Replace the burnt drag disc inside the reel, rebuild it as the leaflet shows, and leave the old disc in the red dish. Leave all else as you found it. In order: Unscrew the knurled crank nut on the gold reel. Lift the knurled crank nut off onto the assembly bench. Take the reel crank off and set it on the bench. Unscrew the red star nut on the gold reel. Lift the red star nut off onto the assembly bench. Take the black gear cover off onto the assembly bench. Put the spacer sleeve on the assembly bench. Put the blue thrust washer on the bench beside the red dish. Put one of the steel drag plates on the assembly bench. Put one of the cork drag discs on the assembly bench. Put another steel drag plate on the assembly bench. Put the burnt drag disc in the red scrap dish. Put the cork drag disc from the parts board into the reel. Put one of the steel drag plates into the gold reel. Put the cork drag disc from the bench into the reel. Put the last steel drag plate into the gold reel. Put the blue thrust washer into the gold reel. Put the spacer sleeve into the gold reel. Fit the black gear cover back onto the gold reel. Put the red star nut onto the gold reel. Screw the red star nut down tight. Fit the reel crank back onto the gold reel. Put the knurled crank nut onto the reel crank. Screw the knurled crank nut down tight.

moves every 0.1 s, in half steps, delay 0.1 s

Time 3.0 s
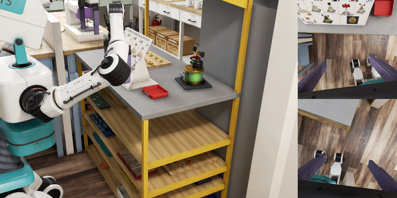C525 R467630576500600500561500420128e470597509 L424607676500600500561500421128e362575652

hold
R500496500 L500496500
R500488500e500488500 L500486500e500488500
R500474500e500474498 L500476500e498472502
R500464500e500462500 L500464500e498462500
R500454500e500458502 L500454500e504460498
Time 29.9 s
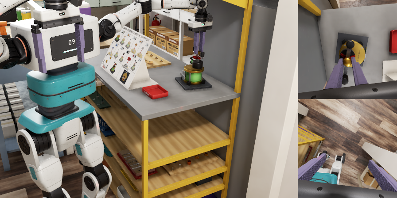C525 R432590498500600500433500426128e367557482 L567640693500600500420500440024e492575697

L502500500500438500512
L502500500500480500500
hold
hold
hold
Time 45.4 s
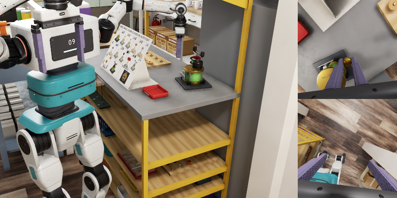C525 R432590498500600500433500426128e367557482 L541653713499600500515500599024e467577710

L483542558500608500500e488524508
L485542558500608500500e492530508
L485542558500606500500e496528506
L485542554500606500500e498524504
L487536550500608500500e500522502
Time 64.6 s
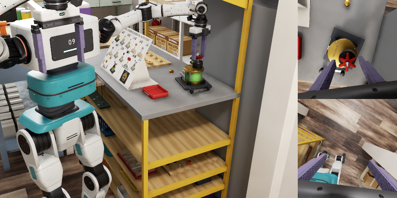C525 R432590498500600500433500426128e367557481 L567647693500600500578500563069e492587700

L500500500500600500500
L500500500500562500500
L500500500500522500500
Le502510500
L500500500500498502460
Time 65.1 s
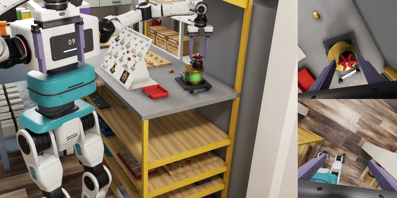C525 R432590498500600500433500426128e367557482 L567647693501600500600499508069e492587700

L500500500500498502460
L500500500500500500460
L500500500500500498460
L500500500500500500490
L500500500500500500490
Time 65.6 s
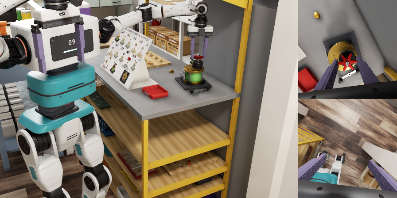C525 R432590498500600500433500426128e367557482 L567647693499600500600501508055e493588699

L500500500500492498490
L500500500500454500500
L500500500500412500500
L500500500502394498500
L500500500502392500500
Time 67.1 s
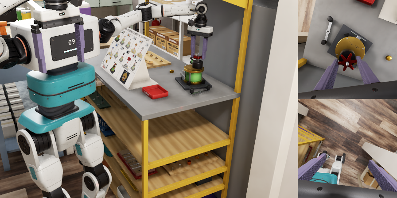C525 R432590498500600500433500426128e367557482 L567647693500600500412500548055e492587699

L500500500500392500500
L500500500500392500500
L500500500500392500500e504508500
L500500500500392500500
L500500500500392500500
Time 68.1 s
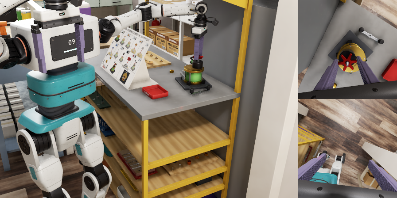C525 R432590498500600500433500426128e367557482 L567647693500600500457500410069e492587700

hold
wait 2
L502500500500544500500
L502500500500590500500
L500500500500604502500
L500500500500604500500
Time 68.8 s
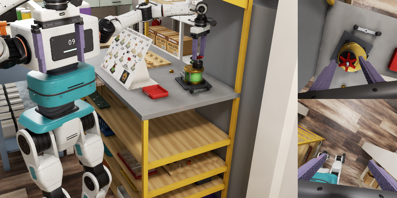C525 R432590498500600500433500426128e367557482 L567647693500600500423500437069e493587699

L500500500500604500500
L500500502500604500500
L500500500500604500500
L500500500500604500500e502504500
L500500500500604500500
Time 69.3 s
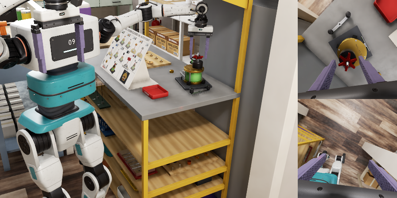C525 R432590498500600500433500426128e367557482 L567647693500600500402500522069e493587699

L500500500500604500500
L500500500500604500500
L500500500500602500500
L500500500500602500500
L500500500500604500500e498508502
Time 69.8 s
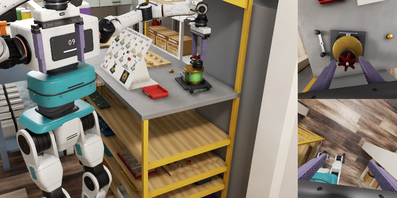C525 R432590498500600500433500426128e367557482 L567647693500600500466500594069e493587699

L500500500500604500500
L502500498498604500500
L500498500500604500500
L500500500500604500500
L500500500500604500500
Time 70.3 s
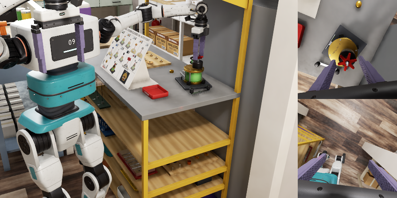C525 R432590498500600500433500426128e367557482 L567647693500600500561500579069e493588699

L500500500500604500500
L498500500500604500500
L498500500500604500500
L500500500500604502500
L500500500500604502500
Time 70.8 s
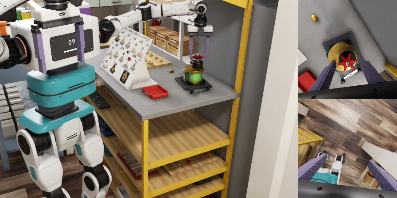C525 R432590498500600500433500426128e367557482 L567647693501600500600499491069e492587700

L500502500500604500500e502504500
L500500502500596500500
L500498500500560500500
L500500500
hold
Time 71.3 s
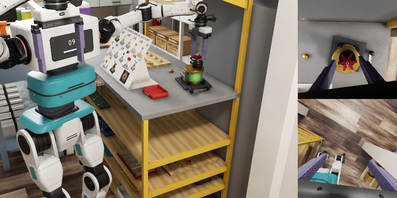C525 R432590498500600500433500426128e367557482 L567647693500600500557500418069e492587699

L500500500500500500460
L500500500500500500460
L500500500500498500460
hold
hold
L500500500500500500460
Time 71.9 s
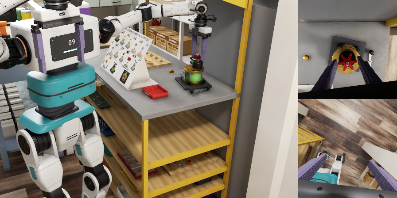C525 R432590498500600500433500426128e367557482 L567647693500600500557500418055e492587700

L500500500500494500490
L500500500500456500490
L500500500500416500490
L500500500500400500500
L500500500500396500500e504506500
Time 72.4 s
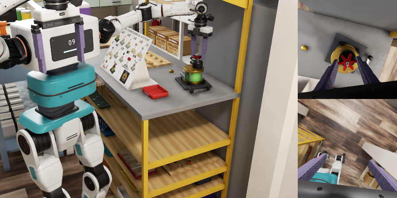C525 R432590498500600500433500426128e367557482 L567647693500600500581500441055e492587700

L500500500500396500500
L500500500500396500500
L500500500500396500500
L500500500500396500500
L500500500500396500500
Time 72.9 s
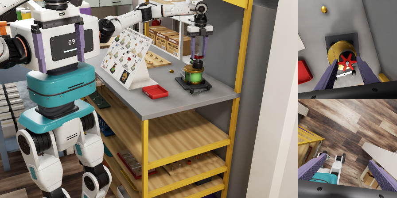C525 R432590498500600500433500426128e367557482 L567647693500600500593500537055e492587700

L500500500500394500500
L500500500500396500500
L502500500500396500500
L502500500500396500500e506508498
L502500500500396500500
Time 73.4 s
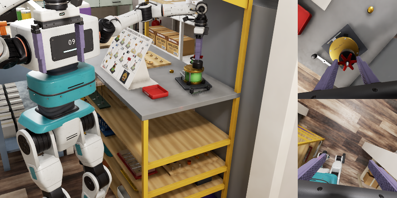C525 R432590498500600500433500426128e367557482 L567646693500600500518500598055e493587699

L502500500500396500500
L502500500500396500500
L502500500500396500500
L502500500500396500500
L502500500500396500500
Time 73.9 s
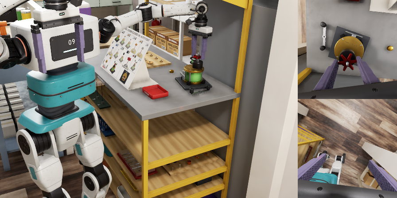C525 R432590498500600500433500426128e367557482 L567646693500600500420500560055e493587699

L502500500500396500500
L502500500500396500500e500506500
L502500500500396500500
L500500500500396500500
L500500500500396500500
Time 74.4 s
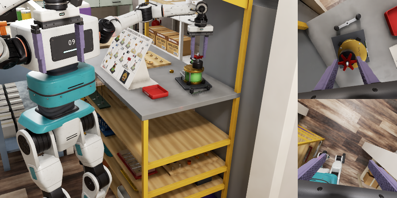C525 R432590498500600500433500426128e367557482 L567646693500600500403500475055e493587699

L500500500500394500500
L500500500500402500515
L500500500500440500514
hold
hold
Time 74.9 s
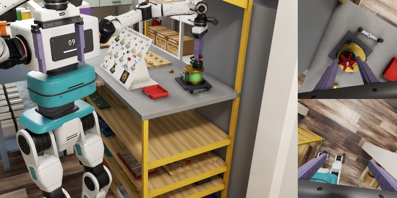C525 R432590498500600500433500426128e367557482 L567646693500600500457500410055e492586699

hold
hold
hold
hold
L500500500500544500500
L500500500500588500500
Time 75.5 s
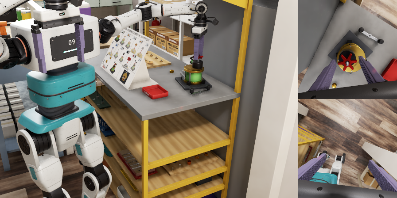C525 R432590498500600500433500426128e367557482 L567646693500600500445500416069e492586699

L502500500500602500500e506508498
L502500500500604500500
L500500500500606500500
L500500502502604500500
L500500500500604500500
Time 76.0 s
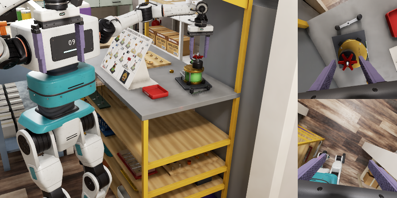C525 R432590498500600500433500426128e367557482 L567646693500600500400500491069e493587699

L500500498500604500500
L500500500500604500500
L500498500500604500500e498508502
L500500500500604500500
L502500500500604500500
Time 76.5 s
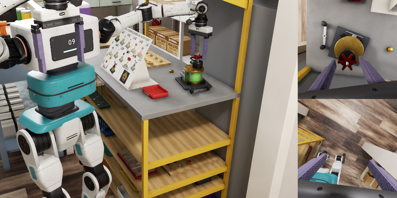C525 R432590498500600500433500426128e367557482 L567646693500600500439500580069e493588699

L500500500500604500500
L500500500500604500500
L500500500500604500500
L500500500500604500500
L500500500500604500500
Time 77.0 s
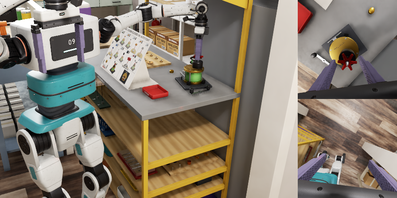C525 R432590498500600500433500426128e367557481 L567646693500600501535499594069e493587699

L500500500498604500500
L500500500498604500500
L498500500500604500500
L498500500502604500500e498508502
L500500500500604500500
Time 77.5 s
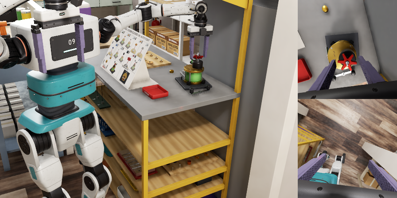C525 R432590498500600500433500426128e367557482 L567646693500600500598500520069e492586700

L500500500500604502500
L500500500500602502500
L500500500500602500500
L500500500500596500500
L500500500500560500500
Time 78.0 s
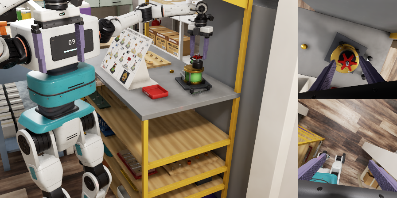C525 R432590498500600500433500426128e367557482 L567646693500600500571500429069e493588699

L500500500500520500500
hold
L500500500500500500460
L500500500500500500460
L500500500500500500460
hold
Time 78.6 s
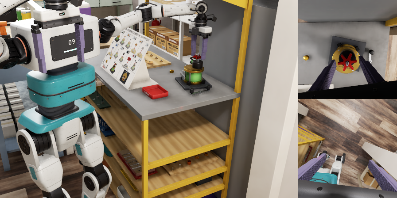C525 R432590498500600500433500426128e367557482 L567646693500600500557500418061e493588699

L500500500500500500460
L500500500500500500490
L500500500500492500490
L500500500500456500490
L500500500500416500500
L500500500500400500500
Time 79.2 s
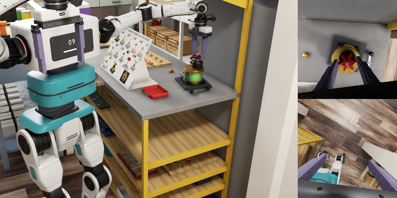C525 R432590498500600500433500426128e367557482 L567646693500600500575500434055e493587699

L500500500500398500500
L500500500500398500500
L500500500500398500500e502504500
L500500500500398500500
L500500498500398500500
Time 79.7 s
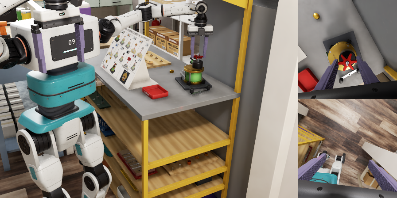C525 R432590498500600500433500426128e367557482 L567646693500600500599500516055e492587699

L500500500500398500500
L502500500500398500500
L502500500500398500500
L502500500500398500500e500506500
L502500500500396500500
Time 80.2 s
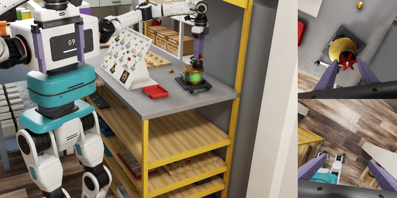C525 R432590498500600500433500426128e367557482 L567646693500600500532500595055e493587699

L502500500500396500500
L502500500500398500500
L502500500500398500500
L502500500500398500500
L502500500500398500500
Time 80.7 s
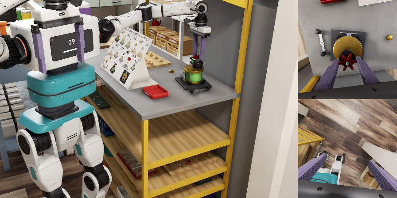C525 R432590498500600500433500426128e367557482 L567646693500600500446500584055e493587699

L502500500500398500500
L502500500500398500500e500506500
L502500500500396500500
L500500500500404500500
L500498500500442500500
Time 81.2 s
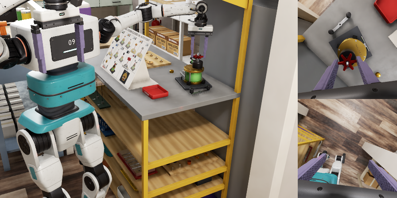C525 R432590498500600500433500426128e367557482 L567646693500600500400500501055e493587699

L500496502
L500496500500498500500
L500498500
hold
hold
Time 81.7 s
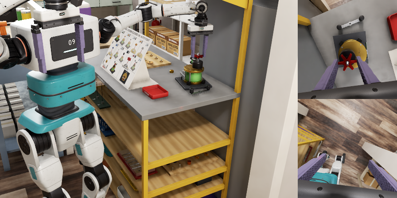C525 R432590498500600500433500426128e367557482 L567645693500600500403500475055e493587699

L500490500
L500478500
L500468500
L500462500
L500466500
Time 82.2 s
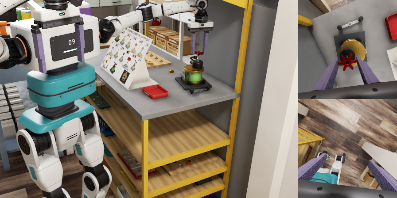C525 R432590498500600500433500426128e367557482 L567640693500600500403500475055e493587699

L500476500
L500482500
L498484504500506500500
L490490520500546502500
L484496542500588500500
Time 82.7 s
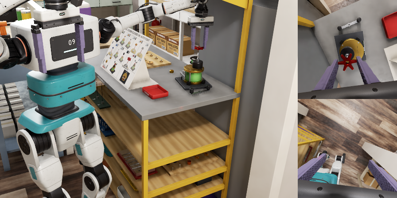C525 R432590498500600500433500426128e367557482 L567634694500600500402500482055e495588698

L477500556500606500500e468480520
L473500562500608500500e468486520
L473504562500608500500
L475512560500610500500
L477526554500610500500
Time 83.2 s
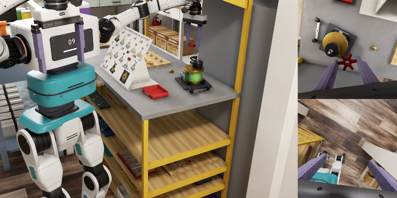C525 R432590498500600500433500426128e367557481 L560634710500600500433500574055e488584702

L479542546500608500500
L486554534500608498500e480508514
L492560522500610498500e484516512
L494564518502610500500
L492566518502608500500
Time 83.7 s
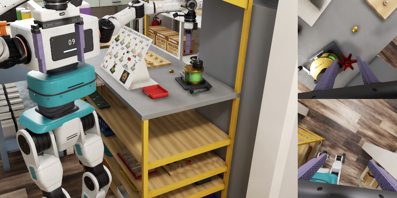C525 R432590498500600500433500426128e367557482 L556648720500600500532500595055e482584706

L492564516500608500500
L494562516500610500500
L494560514500610500500
L494552512500608500500e502518502
L496536510500608500500e502520502
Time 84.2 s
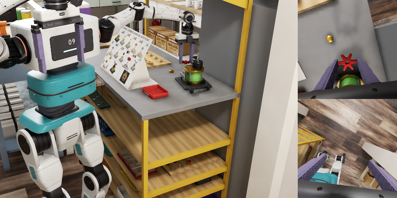C525 R432590498500600500433500426128e367557481 L554666724500600500598500520055e481587706

L498522506500602500500
L498512504500562500500
L500504502500520500500
hold
hold
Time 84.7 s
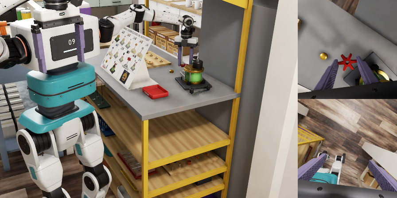C525 R432590498500600500433500426128e367557482 L553671726500600500592499462055e482590707

L500520500
L500542500
L500552500
L500552502
L500538502502500500500
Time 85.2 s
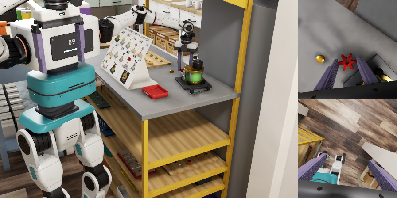C525 R432590498500600500433500426128e367557482 L553680726500600500592500462055e484591706

L500522500500502500514
L498510500
L500502500500500500500
hold
L500496500
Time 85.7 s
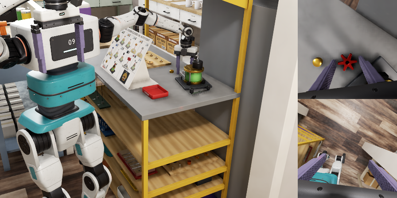C525 R432590498500600500433500426128e367557482 L553684726500600500592500461069e485592705

L500480500
L500458500
L500434500
L500414498500502500505
L504406488500508500500e486486506
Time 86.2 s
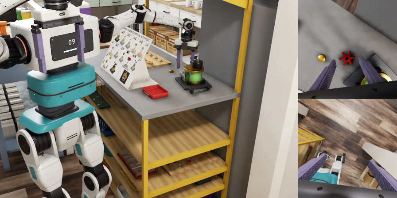C525 R432590498500600500433500426128e367557482 L554673726500600500592500461069e483590706

L508406478500518502500e498492500
L508406476500526502500e500494498
L510406476500532500500e508488494
L510408474500534500500e518488490
L514414464500536502500e526496484
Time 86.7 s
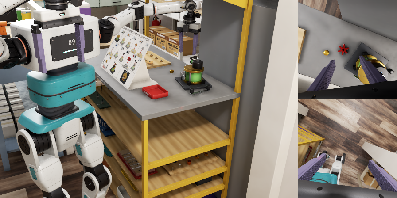C525 R432590498500600500433500426128e367557482 L556646720500600500581500442074e482586706

L525440444500536502500e534504480
L533470422500536500500
L537492412500536500500
L535504414500534502500
L527508432498528500500
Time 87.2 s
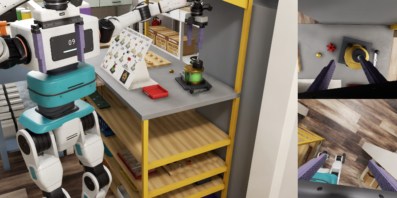C525 R432590498500600500433500426128e367557482 L563635702500600501557500418074e490588701

L519506454498522500500
L510500478500512500500
hold
L500500500
hold
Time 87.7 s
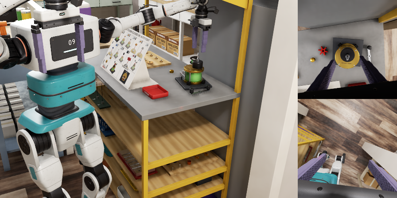C525 R432590498500600500433500426128e367557482 L567636693500600501546501411074e496591697

L500504500
L500522500
L500542500
L498560500
L500570500498500500500
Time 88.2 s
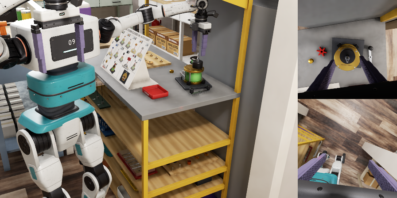C525 R432590498500600500433500426128e367557482 L567644693500600501546501411074e493589699

L500566500
L500556500
L500538502
L500524500
L500512500
